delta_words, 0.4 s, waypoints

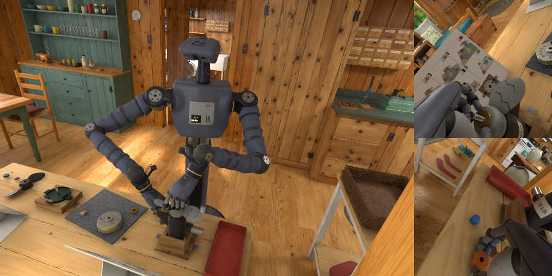R -165 791 757, 0 100 0, 91 0 -41, 25, tips 15 24 124, 24 64 125, 6 64 126, -10 43 56, -22 41 51. L -67 608 616, 0 100 0, 70 0 71, 17, tips 17 -24 106, 17 -70 107, 6 -43 75, -10 -40 66, -21 -39 59. Base. Camera 806, 3 46 89, 100 -7 0

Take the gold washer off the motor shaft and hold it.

R right 0 open 4t500498500i500503500m500503500r500500500l501500500 L down 1 tipaway 0 close 7t500496500i500504500m500500500r500500500l499500500 B500500500
